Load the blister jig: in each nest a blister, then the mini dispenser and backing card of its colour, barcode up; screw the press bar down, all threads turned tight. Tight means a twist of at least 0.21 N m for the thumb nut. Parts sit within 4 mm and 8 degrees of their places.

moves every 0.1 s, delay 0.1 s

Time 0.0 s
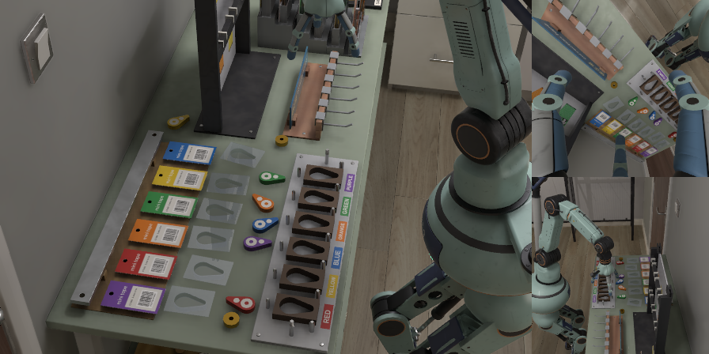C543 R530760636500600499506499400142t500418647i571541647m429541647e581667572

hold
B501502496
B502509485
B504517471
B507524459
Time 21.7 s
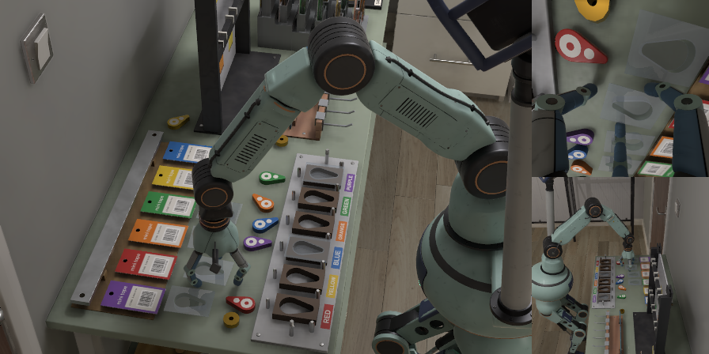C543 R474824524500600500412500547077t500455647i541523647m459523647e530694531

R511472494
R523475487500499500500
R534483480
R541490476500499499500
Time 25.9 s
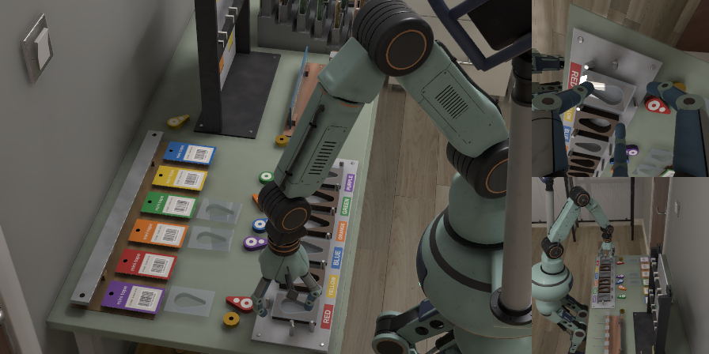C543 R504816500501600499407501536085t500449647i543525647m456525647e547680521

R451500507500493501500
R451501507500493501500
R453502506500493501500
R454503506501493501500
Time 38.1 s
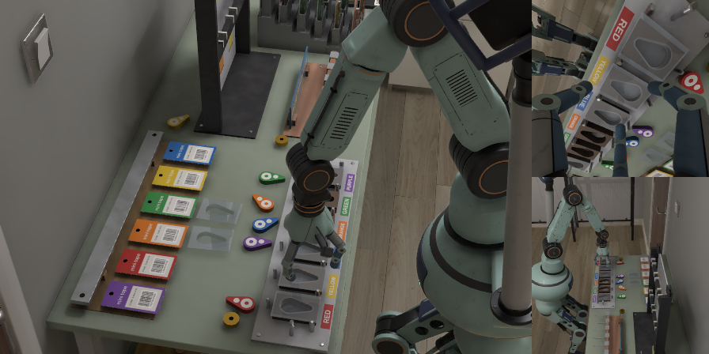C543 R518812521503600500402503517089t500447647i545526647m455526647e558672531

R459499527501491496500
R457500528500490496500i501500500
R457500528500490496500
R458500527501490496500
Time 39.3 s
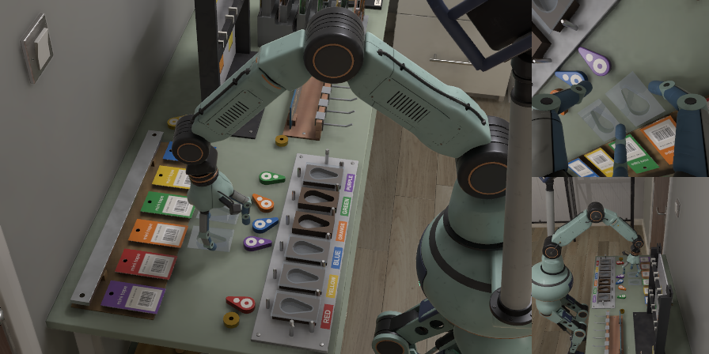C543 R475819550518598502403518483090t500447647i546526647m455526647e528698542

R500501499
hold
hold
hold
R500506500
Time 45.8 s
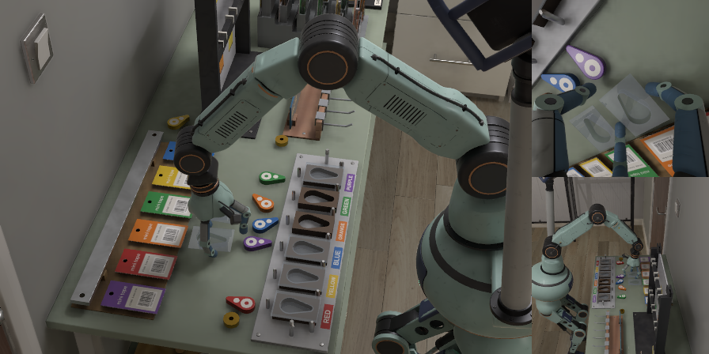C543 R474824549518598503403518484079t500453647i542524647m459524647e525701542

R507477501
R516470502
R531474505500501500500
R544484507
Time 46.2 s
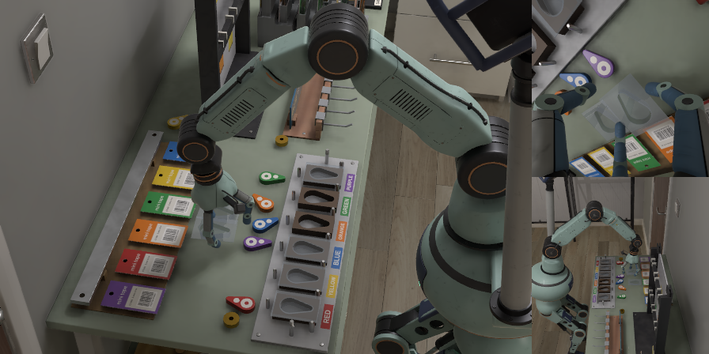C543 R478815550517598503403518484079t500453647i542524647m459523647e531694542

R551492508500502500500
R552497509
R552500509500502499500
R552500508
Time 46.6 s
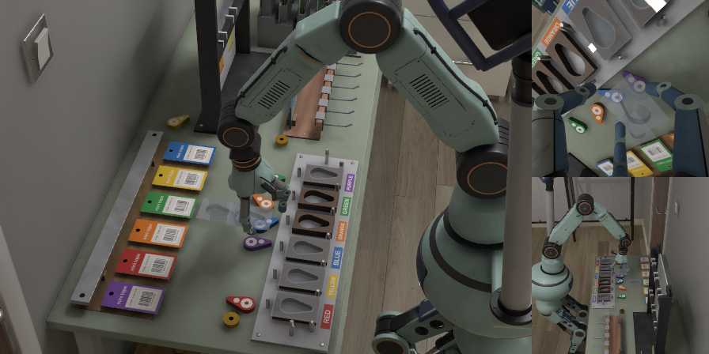C543 R498811553516599503402517486079t500453647i542524647m459523647e543682543

R551500508499501499500
R550500508499501499500
R544502507500501499500
R534504505
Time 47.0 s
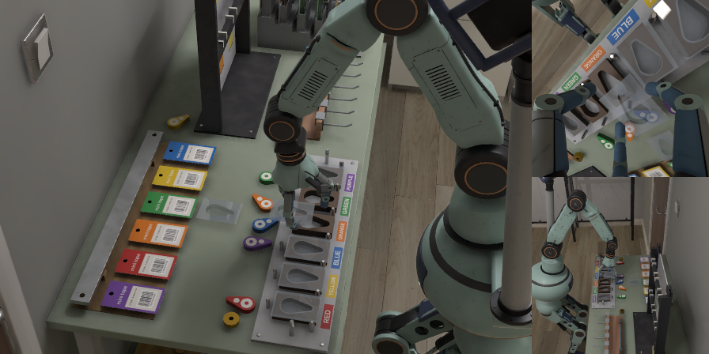C543 R523811557517599501402517488079t500453647i542524647m459523647e556674545

R520507503
R508507502
R502505501
hold
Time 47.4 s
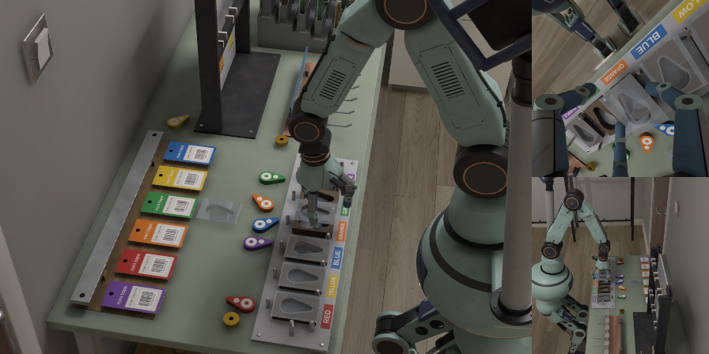C543 R530813558517598502402517488079t500453647i542524647m459523647e557673545

hold
hold
hold
hold
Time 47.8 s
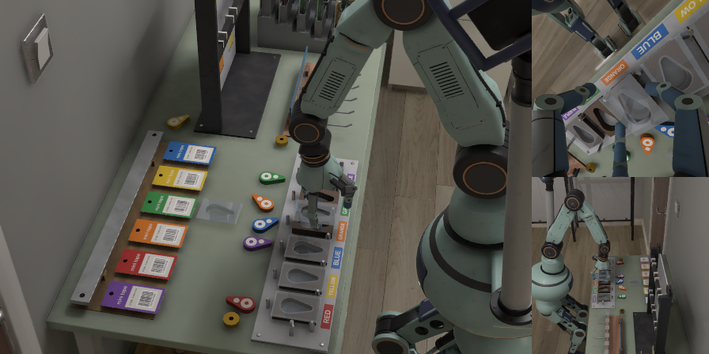C543 R530814558518598502402518488079t500453647i542524647m459523647e556674545

R500503500500501499500
R499507500501502499500
R498509500
R498509500501501500500
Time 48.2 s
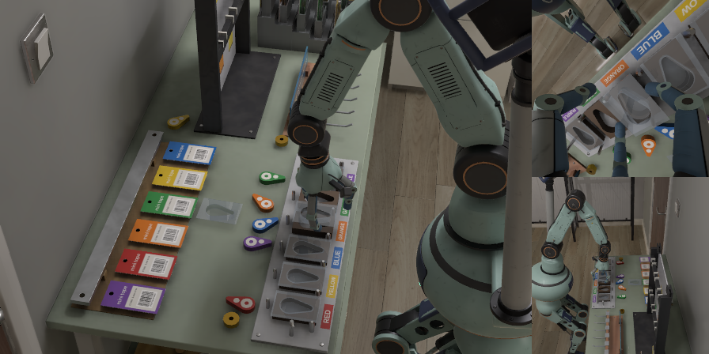C543 R530816558519598502402519490079t500453647i542524647m459523647e554675546

R500508500
R500507500
hold
hold
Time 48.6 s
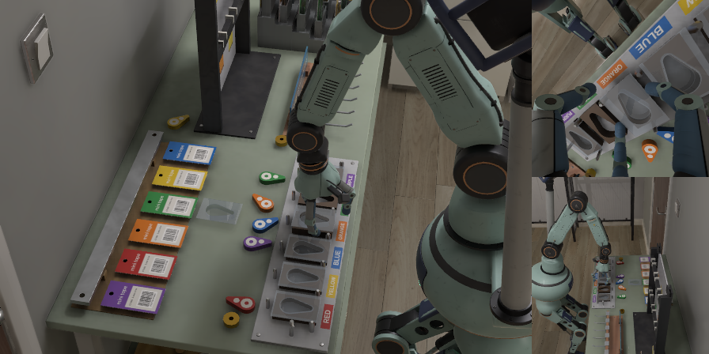C543 R530819558519598503402519491079t500453647i542524647m459523647e551677547

hold
hold
hold
Rt500498500i501501500m499501500
Rt500496500i502502500m497502500
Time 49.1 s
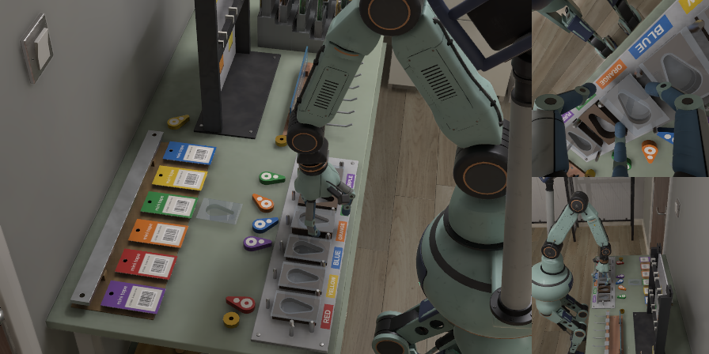C543 R530819558519598503402519491079t500453647i542524647m459523647e551677547

Rt500495500i503502500m496502500
Rt500497500
hold
R500497500
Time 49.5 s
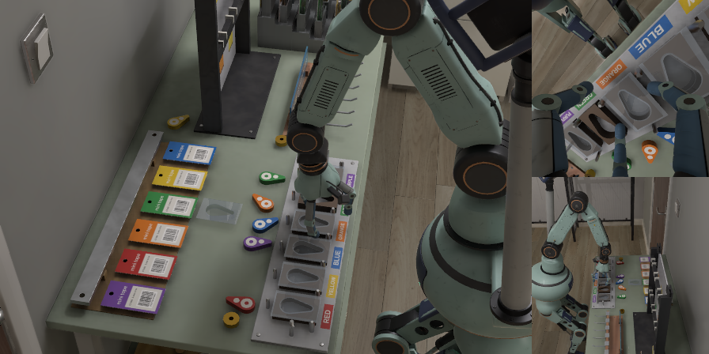C543 R530819558519598503402519491087t500448647i544526647m455525647e551677547

R500493500
R500490500
R500487500
R500489500
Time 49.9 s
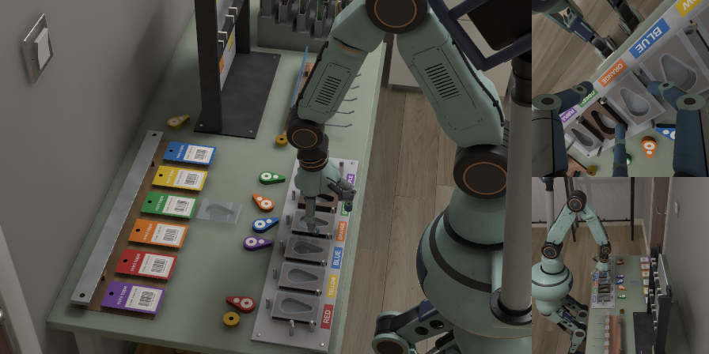C543 R530815558519598503402519490087t500448647i545526647m455525647e554675546

hold
hold
R500500500
hold
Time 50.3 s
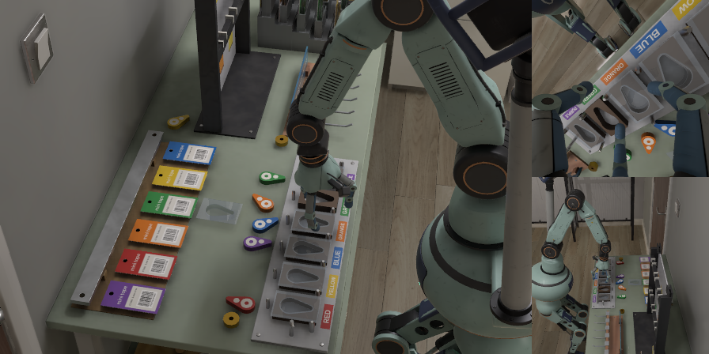C543 R530813558519598503402519490087t500448647i545526647m455525647e556674545

R499498500t500503500i497498500m503499500
R495493501t500507499i491495499m509496499
R484492503500502501500t500503500i496498500m504498500
R469494506500504502500t500498500i502501500m498501500
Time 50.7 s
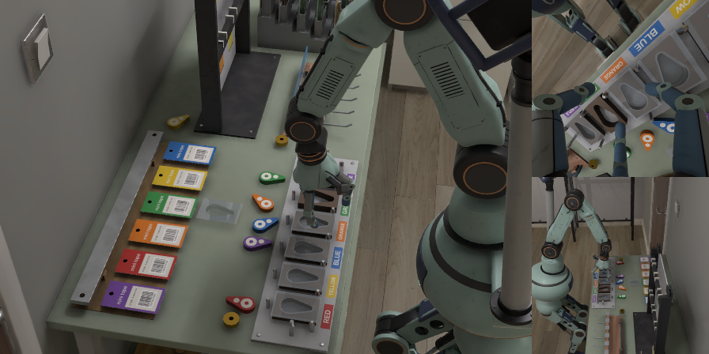C543 R528811559518598503402519491077t500453646i540523647m460523646e557673545

R457497508500506504500
R450499510501509505500
R448500511501510506500i502501500
R446500510500511507500
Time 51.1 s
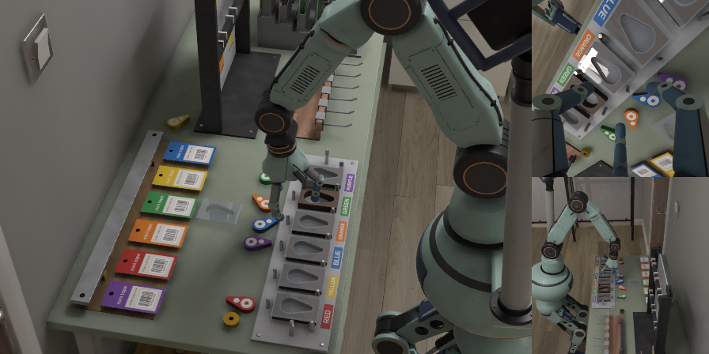C543 R509810562513599502401513502084t500450647i543525647m457525647e551677546

R446502510500511507500
R447505511500511507500
R453511509500509506500
R466519507500507505500
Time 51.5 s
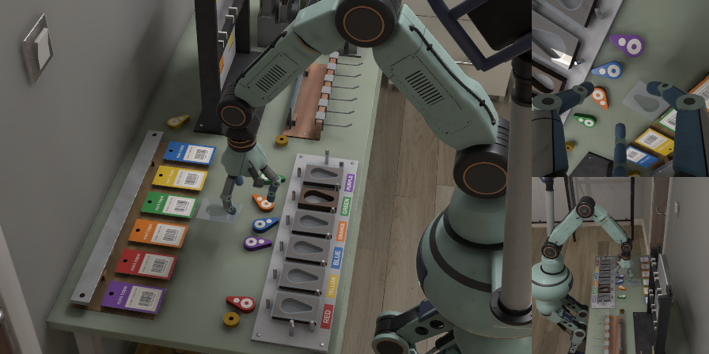C543 R486812567504600500402504518085t500450647i544525647m456525647e542684549

R480522504500505504500
R491518502
R498510500500500501500
R501504500
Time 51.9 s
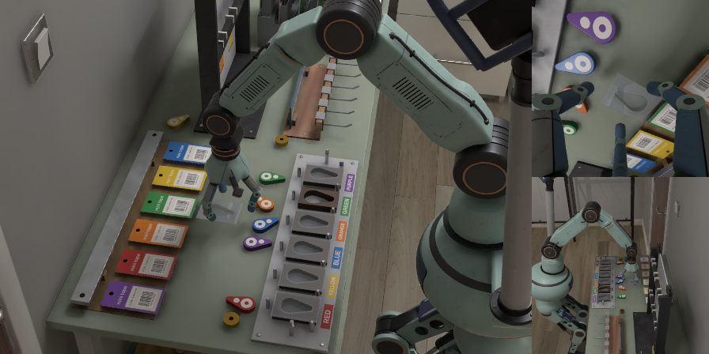C543 R478820568501600500403501524085t500450647i544525647m456525647e534692552

R501501500
hold
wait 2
R500505500
R500511500500499500500
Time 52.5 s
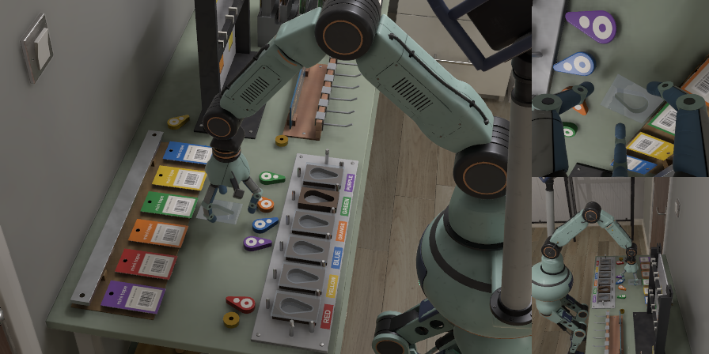C543 R478821568501600500403501523085t500450647i544525647m456525647e534693552

R500512500
R500510500
R500506500
hold
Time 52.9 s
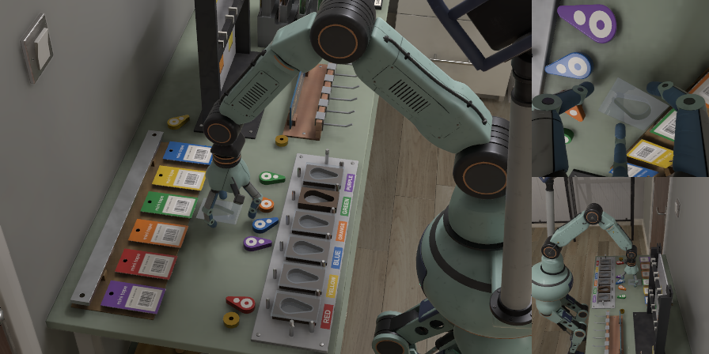C543 R478825568501600500403501522085t500450647i544525647m456525647e532695552

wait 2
Rt500505500i496498500m504498500
hold
Rt500505500i496498500m504498500
Rt500501500i499499500m501499500
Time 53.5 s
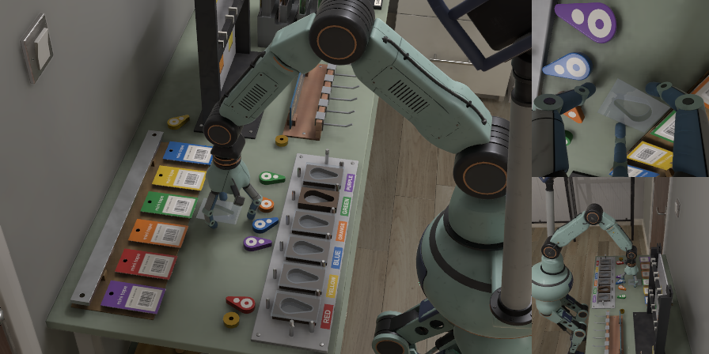C543 R478826568501600500403501522079t500453647i541524647m459524647e532695552

Rt500501500i498499500m502499500
Rt500501500
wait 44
R500497500
R500491500
R504482500
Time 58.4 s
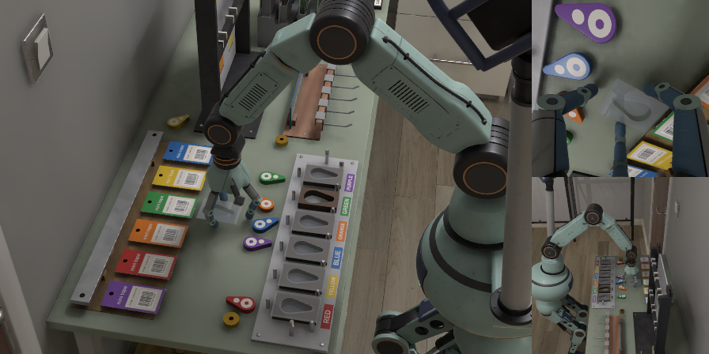C543 R478825568501600500403501522075t500456647i540523647m460523647e532695552

R510472501
R522471503
R538479505
R548489506500499500500
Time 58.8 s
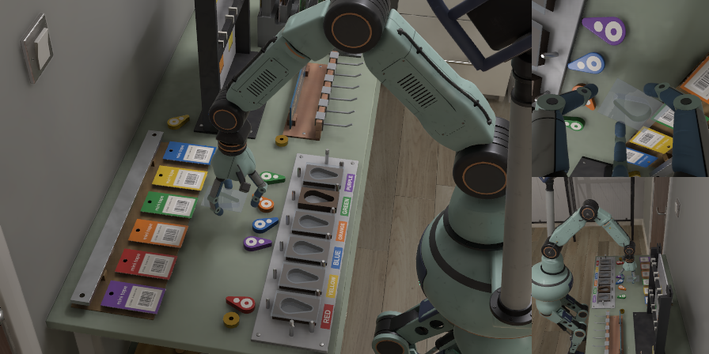C543 R483815569500600500403500522075t500456647i540523647m460523647e539687551

R552495507
R552499507500499499500
R553500508500499499500
R553500508
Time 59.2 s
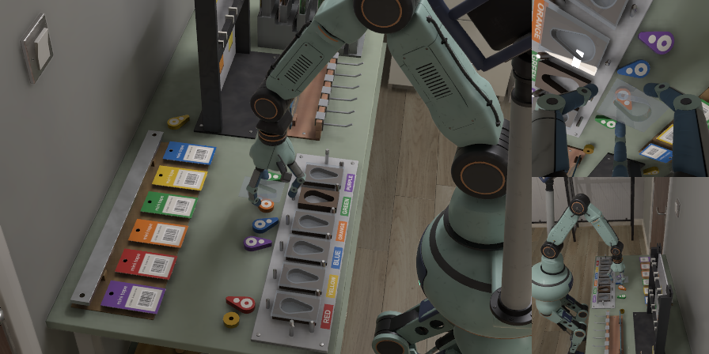C543 R505812571500600500402500521075t500456647i540523647m460523647e551678551

R552500507500499499500
R547502506
R538504505
R526505504
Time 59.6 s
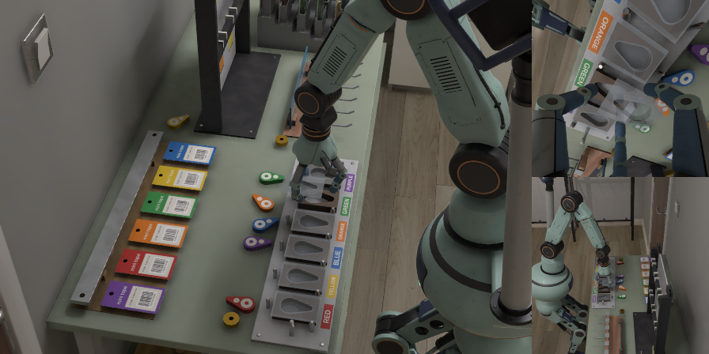C543 R529812575500600500402500520075t500456647i540523647m460523647e562672552

R514507502
R505506501
hold
R500501500
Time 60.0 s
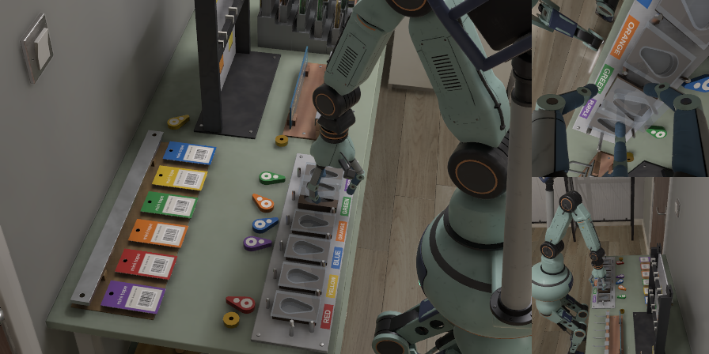C543 R534814576500600500402501520075t500456647i540523647m460523647e562672553

hold
hold
hold
R499504500
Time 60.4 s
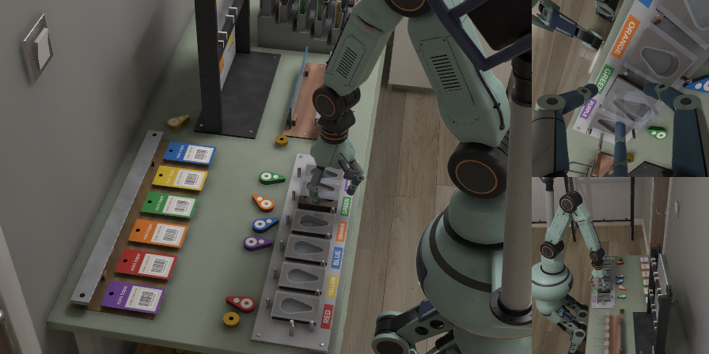C543 R534815575501600500402501520075t500456647i540523647m460523647e562672553

R498508500501500499500
R498509500
R499509500501500499500
R500508500
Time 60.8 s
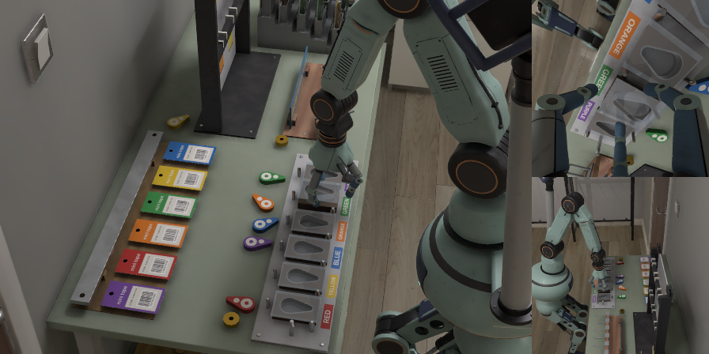C543 R534817576502600500402502520075t500456647i540523647m460523647e559674554

R500507500
hold
hold
hold
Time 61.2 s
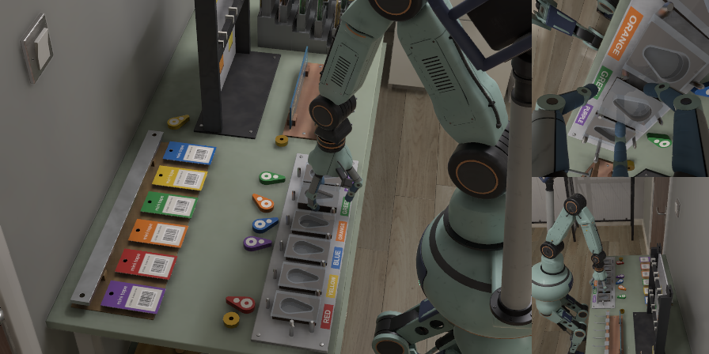C543 R534820576502600501402502520075t500456647i540523647m460523647e557676556

R500500500
Rt500499500i500500499m501500500
Rt500497500i502501500m498501500
Rt500495500i503502500m497502500
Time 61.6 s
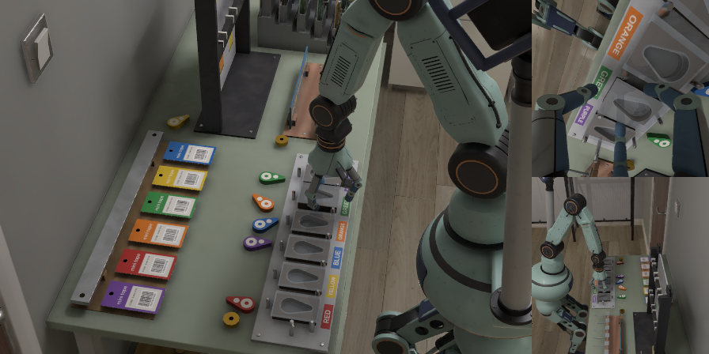C543 R534820576502600501402502520075t500455647i540523646m460523647e557676556

hold
hold
R500499500i502501500
R500495500
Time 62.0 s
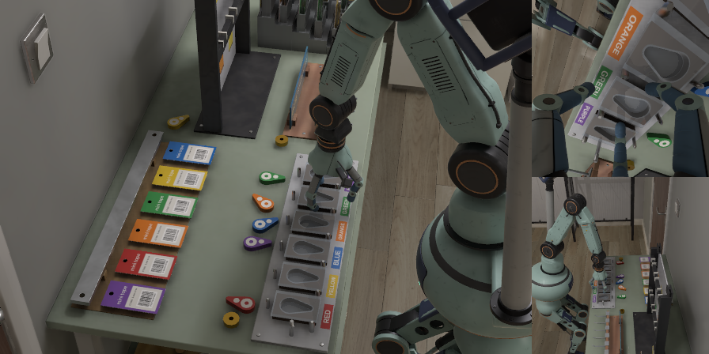C543 R534820576502600501402502520082t500451647i542524647m458524647e557676556

R500491500
R500488500
R501488500
R500492500
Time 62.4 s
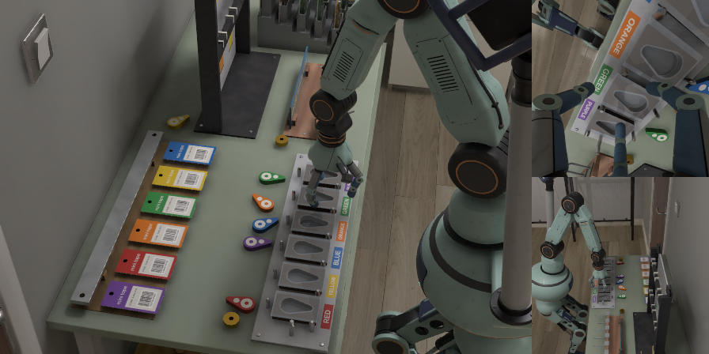C543 R534816576502600501402502520083t500451647i543525647m458525647e560674554

hold
hold
R500500500
R500499500t500506500i495497500m505497500
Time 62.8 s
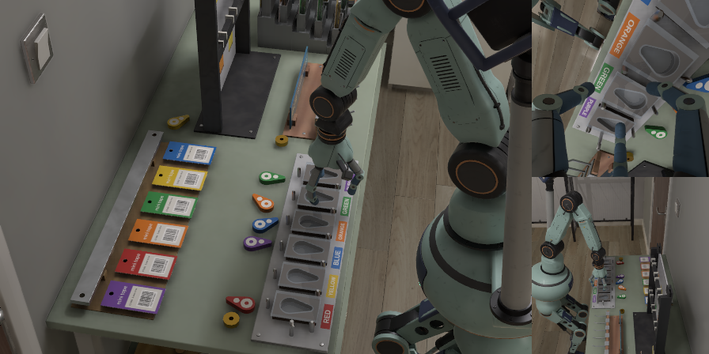C543 R534815576502600501402502520083t500451647i543525647m458525647e561672553

R497495502t500512500i490494500m510494500
R492492505500497500500t500512500i490494500m510494500
R481493513499487500500t500512500i490494500m511494500
R468496521499475500500t500503499i496498499m504497499
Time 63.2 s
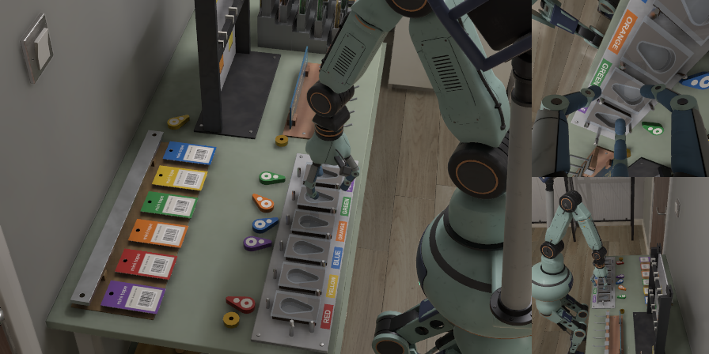C543 R531812577502600501401502516061t500462647i534519647m466519647e562672552

R459499527499463500500t500514496i482490494m518490494
R455500529499456500500t500504500i496498500m504498500
R453502530500452501500t500500501i500500501m499501501
R455506529500453501500t500509498i489493497m512493496
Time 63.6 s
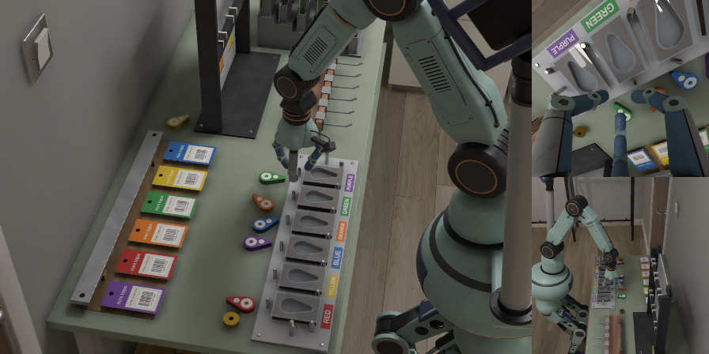C543 R511812590502600500412501452042t500471646i525514646m476514646e552679559

R464515524500461501500t500499501i501501501m498501501
R475522516500472501500
R488520508500484501500
R496514503
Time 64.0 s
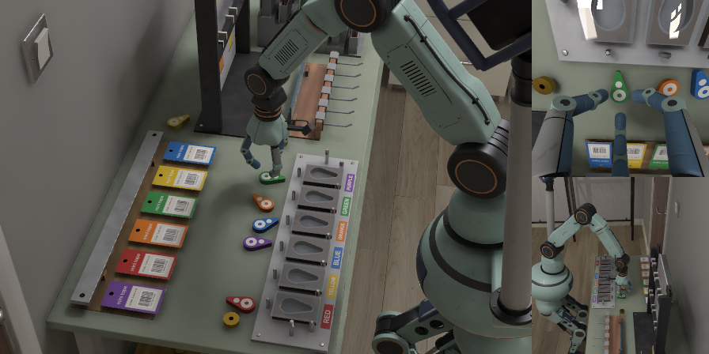C543 R500819598501600499440500420041t500471646i524514646m476514646e545687565

R500507500
hold
Ri501500500
hold
hold
